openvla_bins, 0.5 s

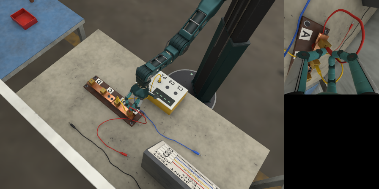R -61 70 1209, -45 79 42, -47 20 -86, 13, tips 0 -25 152, 8 5 150, -8 5 149. Base. Camera 1228, 4 -46 -89

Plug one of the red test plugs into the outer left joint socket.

128 128 128 128 128 128 51 128 128 128 145 138 133 111 138 133 128 128 128
